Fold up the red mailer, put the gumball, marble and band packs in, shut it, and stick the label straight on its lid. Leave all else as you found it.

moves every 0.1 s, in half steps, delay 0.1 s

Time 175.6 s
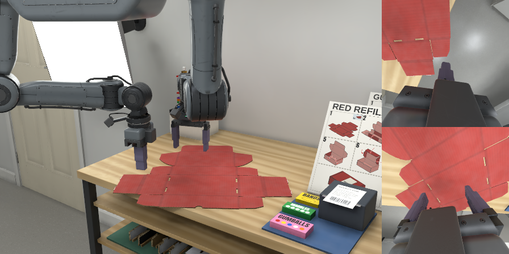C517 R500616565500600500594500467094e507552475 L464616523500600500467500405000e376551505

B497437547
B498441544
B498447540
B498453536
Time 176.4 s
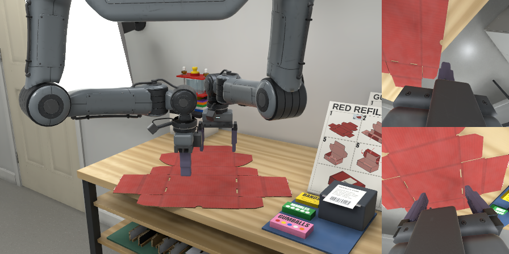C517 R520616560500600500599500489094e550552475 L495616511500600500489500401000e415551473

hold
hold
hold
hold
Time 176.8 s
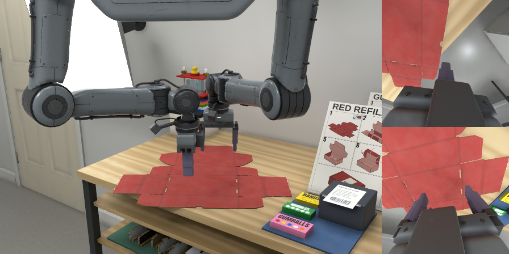C517 R520616560500600500600500490094e552552475 L495616511500600500491500400000e418551471

hold
hold
E501500
E514501
E541504
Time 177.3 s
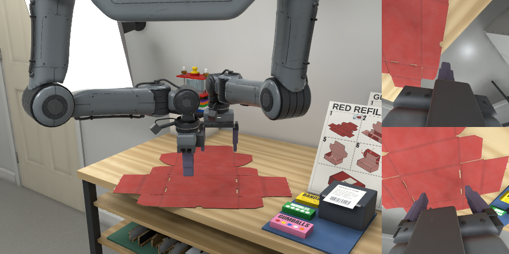C517 R521616560500600500599500490094e552552475 L496616511500600500491500400000e418551471

E575507
E604509
E618510
E615510
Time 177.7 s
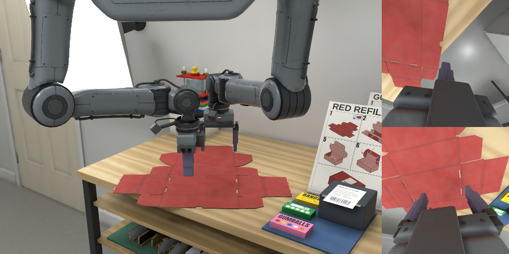C517 R521616560500600500599500490094e552552475 L496616511500600500491500400000e418551471

E594508
E560506
hold
hold
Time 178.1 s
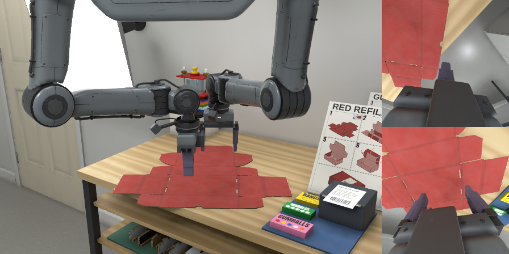C517 R521616560500600500599500490094e552552475 L496616511500600500491500400000e418551471

hold
hold
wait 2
R500522500
R500546500
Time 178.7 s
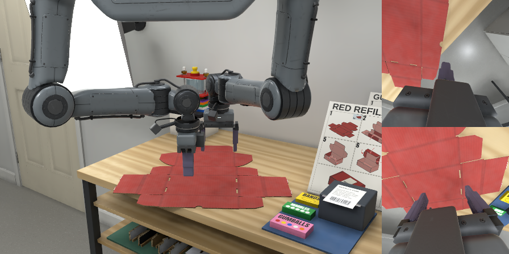C517 R521616560500600500599500490094e552552475 L496616511500600500491500400000e418551471

R499564503
R499574503
R499574503
R500566500
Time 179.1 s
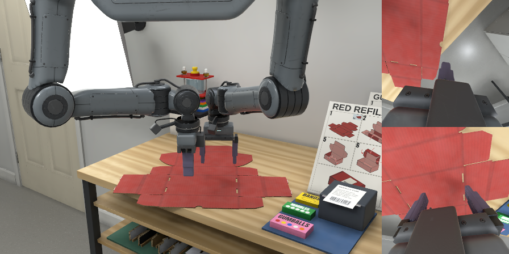C517 R520629560500600500599500490094e552552478 L496616511500600500491500400000e418551471

R501552502
R501542502
R498528501
R500516500 L500504500
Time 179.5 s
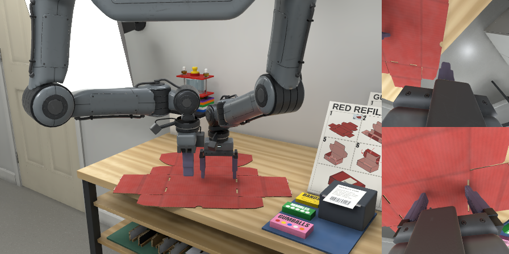C517 R521641561500600500599500490094e550551482 L496616511500600500491500400000e418551471

R501512497 L497524503
R503512495 L494546506
R499512496 L488564510
R494512502 L487576511
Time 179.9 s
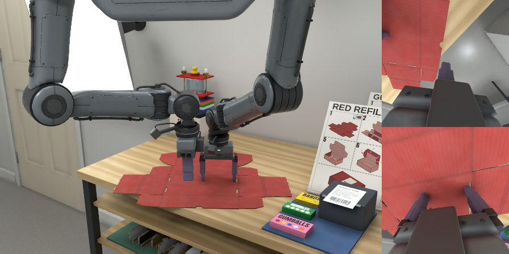C517 R520644561500600500599500490094e550551483 L495620511500600500491500400000e417551474

R487512506 L487578511
R482512510 L487570511
R481512512 L488556508
R484512509 L491542505
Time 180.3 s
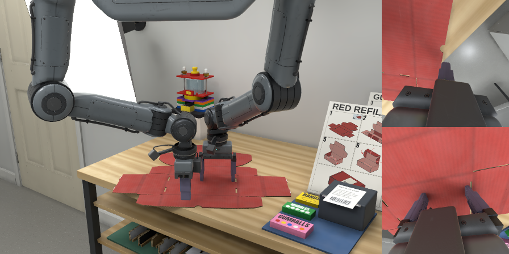C517 R519644562500600500599500490094e549551485 L493638514500600500491500400000e415551484

R490518501 L495524504
R496524493 L496512501
hold
hold
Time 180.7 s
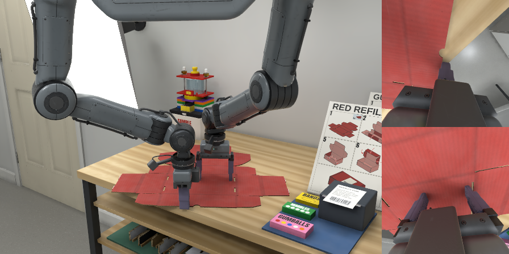C517 R518644563500600500600500490094e548550487 L492644515500600500491500400000e416551487

R498524492
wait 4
L495498497
hold
hold
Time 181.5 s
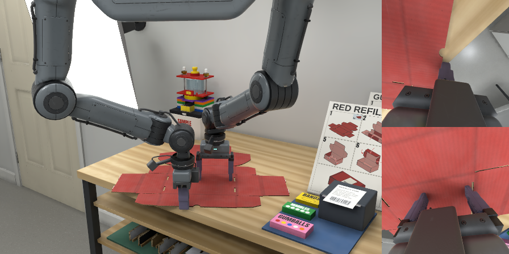C517 R518644563500600500600500490094e548550487 L492644515500600500491500400000e416551487

L496500499
hold
R499524490 L502500499
R502524487 L513500500
R503524484 L515500502
L511500507
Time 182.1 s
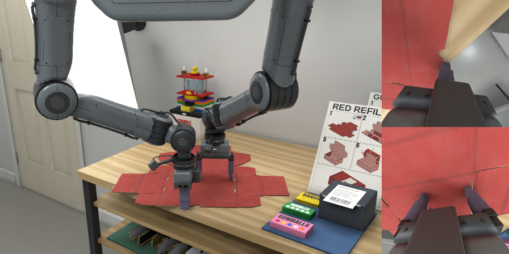C517 R518644563500600501600500490094e548550486 L492644515500600500491500400000e417551487

L507500510
L507500515
L507496517
L507490517
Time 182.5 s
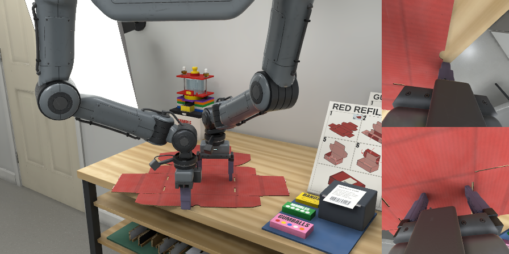C517 R518644563500600501600500490094e548550486 L493644515499600498490498400000e418551487

L507484517
L507480517
L508478518
L506476519
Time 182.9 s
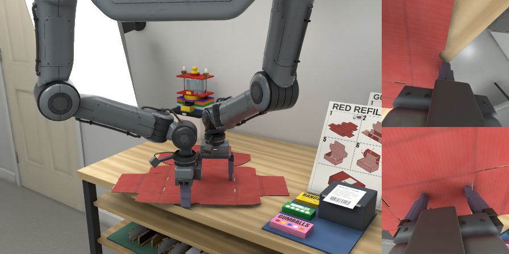C517 R518644563500600501600500490094e548550486 L493642515499600498490498401000e418551486

L507476521
L507476523
L508474525
R500500500500500500500 L500508494500500500500
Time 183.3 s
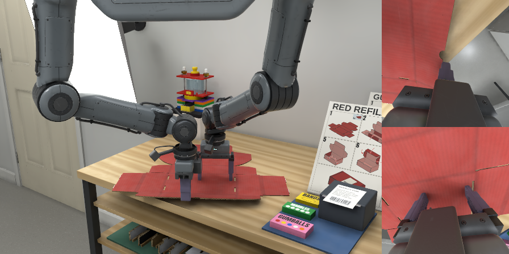C517 R518644563500600501600500490094e548550486 L493638517499600498490498400000e418552484

hold
hold
hold
hold
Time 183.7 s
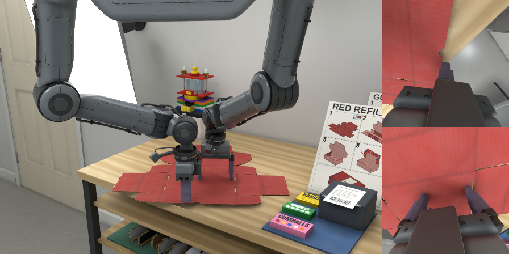C517 R518644563500600501600500490094e548551486 L493639516499600498490498400000e418552485

R501508496 L504494505501500497500
R500516492 L506488513503500497500
R500520487498500501500 L507490515
R500524485 L503492510502500499500
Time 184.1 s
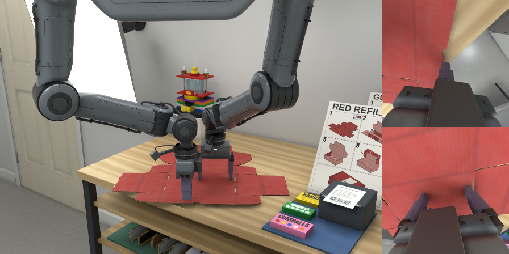C517 R518644563500600501600500490094e548550486 L494637518500600499490499400000e418551485

L502486508
R500526485 L499482509
L500480513
L498480515
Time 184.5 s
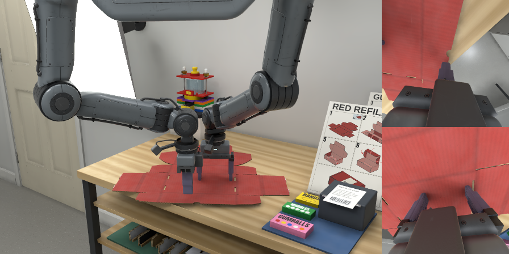C517 R518644563500600501600500490094e548550486 L495634521501600500490500400000e419551485

L500480519
L498482521
L495484525
L492488528
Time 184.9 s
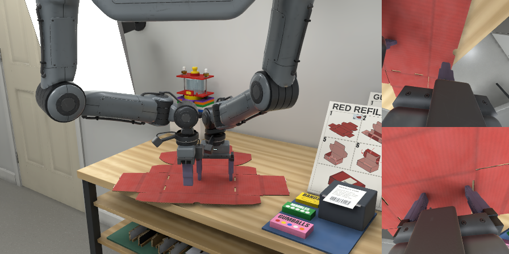C517 R518644563500600501600500490094e548550486 L495630526501600500490500400000e421552484

L489492531
L487496533
L478504536
L468512537
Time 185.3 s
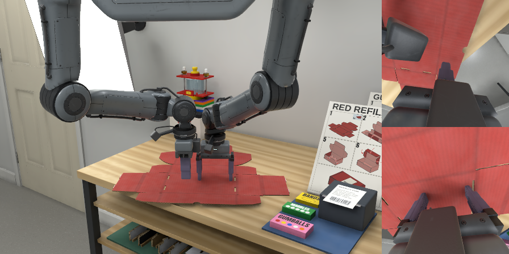C517 R518644563500600501600500490094e548550486 L494628533501600500490500400000e424552484

L464516539
L463518541
L464522540
L470526530
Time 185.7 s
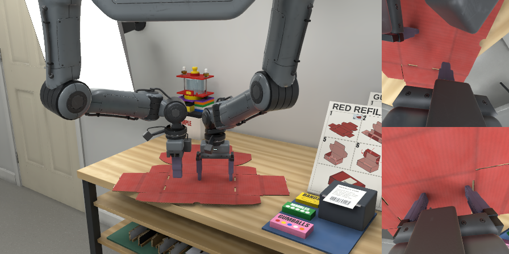C517 R518644563500600501600500490094e548550486 L487631542501600500490500400000e423552488

L482516516
L492506502
hold
hold
hold
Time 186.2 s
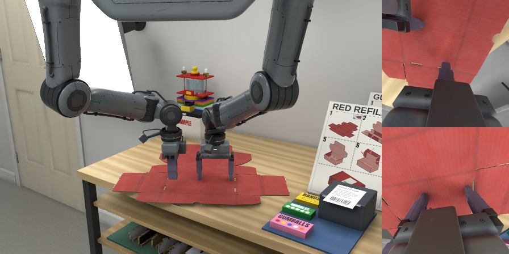C517 R518644563500600501600500490094e548550486 L483635547501600500490500400000e422551492

hold
L499502496
L500502494
hold
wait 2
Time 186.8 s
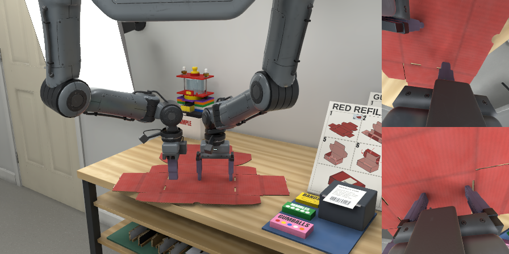C517 R518644563500600501600500490094e548550486 L483635547501600500490500400000e422551492

L499472496
L500444492
L506434473
L512438450
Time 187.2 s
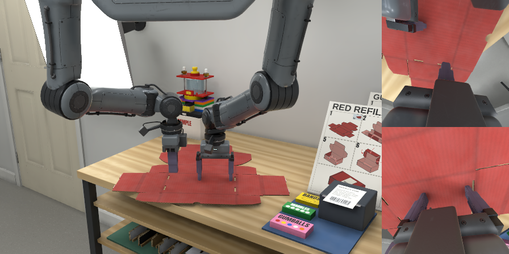C517 R518644563500600501600500490094e548550486 L483627546501600500490500400000e423552488

L523460426
L529486411
L531500404
L531510406500502500500
